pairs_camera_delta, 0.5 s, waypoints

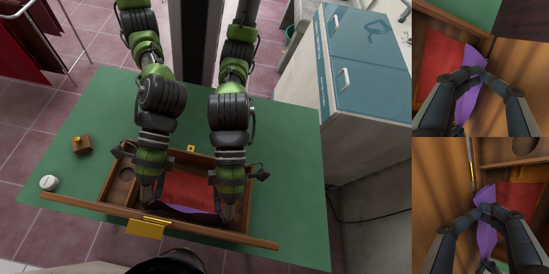R -126 137 485, -15 77 62, 14 -60 78, 0, tips 0 -7 145, 12 6 145, -12 6 145. L 40 171 480, -5 78 62, 9 62 -78, 0, tips 0 7 144, 12 -6 145, -12 -6 145. Base. Camera 651, 8 -47 -88

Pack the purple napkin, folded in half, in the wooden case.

R: position x=+8 y=-29 z=+83 rotation rx=+25.7 ry=+4.4 rz=-1.8 thumb thumb_x=+0 thumb_y=+1 thumb_z=-1 index index_x=+0 index_y=-1 index_z=+0 middle middle_x=+0 middle_y=-2 middle_z=-1 | L: position x=+9 y=-34 z=+86 rotation rx=+26.2 ry=-0.3 rz=+2.9 thumb thumb_x=+0 thumb_y=-2 thumb_z=-1 index index_x=+0 index_y=+2 index_z=-1 middle middle_x=+0 middle_y=+1 middle_z=+0 | base forward=+0 left=+0 turn_left=+0.0
